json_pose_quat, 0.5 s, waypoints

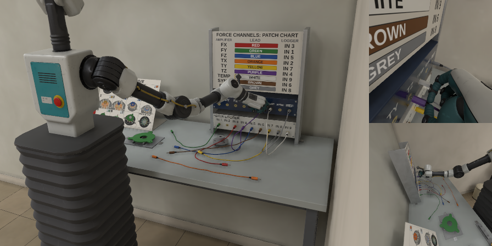R 625 -599 170, 48 -11 -87, 4 -99 15, 0, tips 18 36 107, 21 53 108, 7 45 63, -10 43 56, -22 42 51. Base. Camera -933 -920 736, 84 40 -36, 41 -91 -5
{"arm": {"position": [0.625, -0.599, 0.170], "rotation": [0.066, 0.966, 0.039, 0.247], "gripper": 0.000, "thumb": [0.018, 0.036, 0.107], "index": [0.021, 0.053, 0.108], "middle": [0.007, 0.045, 0.063], "ring": [-0.010, 0.043, 0.056], "little": [-0.022, 0.042, 0.051]}, "base": [0.000, 0.000, 0.000]}

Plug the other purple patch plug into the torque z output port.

{"arm": {"position": [0.632, -0.596, 0.170], "rotation": [0.066, 0.966, 0.040, 0.248], "thumb": [0.019, 0.044, 0.103], "index": [0.021, 0.045, 0.103]}}
